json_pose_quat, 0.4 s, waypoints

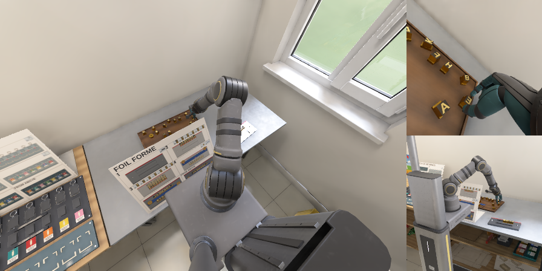R 542 -175 41, 0 0 -100, 98 -19 0, 13, tips 13 22 105, 13 58 105, 5 37 62. Base. Head -34 58. Camera -3 119 766, 44 -30 -84, -57 -82 0
{"arm": {"position": [0.542, -0.175, 0.041], "rotation": [0.000, 0.770, 0.638, -0.001], "gripper": 0.013, "thumb": [0.013, 0.022, 0.105], "index": [0.013, 0.058, 0.105], "middle": [0.005, 0.037, 0.062]}, "base": [0.000, 0.000, 0.000], "head": [-0.602, 1.005]}

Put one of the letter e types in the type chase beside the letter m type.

{"arm": {"position": [0.543, -0.176, 0.030], "rotation": [0.002, 0.770, 0.638, 0.000], "thumb": [0.013, 0.021, 0.105], "index": [0.013, 0.057, 0.105], "middle": [0.005, 0.036, 0.062]}}
